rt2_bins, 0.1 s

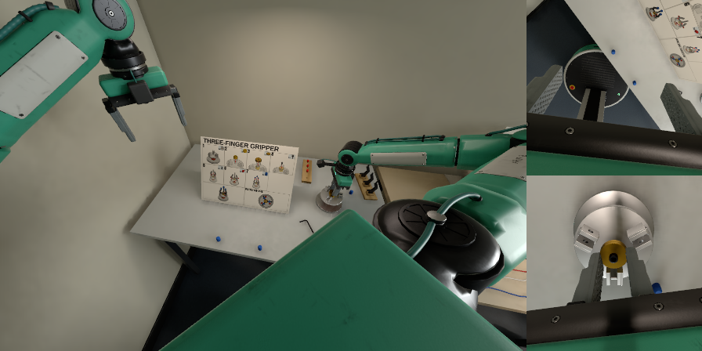R 338 -575 96, 0 0 -100, 80 -60 0, 26. L 579 -51 469, 0 0 -100, 0 -100 0, 110. Base. Camera 121 -48 705, 56 -38 -73, -57 -82 0

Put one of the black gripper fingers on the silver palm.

0 128 128 132 128 128 128 195 128 128 128 128 128 128 0 128 128 128
